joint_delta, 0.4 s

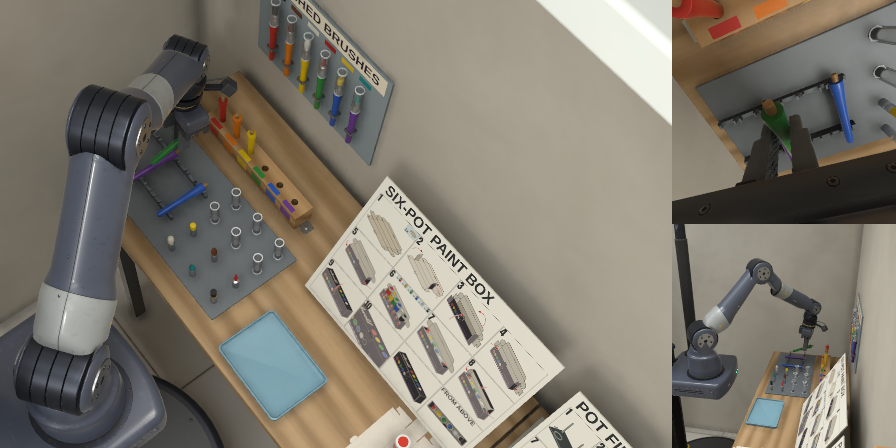R joints -34 51 70 3 65 39, 483 296 100, -11 -2 -99, -11 -99 3, 14. Torso joints 510. Base. Camera 8 -443 1509, 37 27 -89, 74 -66 11

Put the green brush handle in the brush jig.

R499433604352350618486
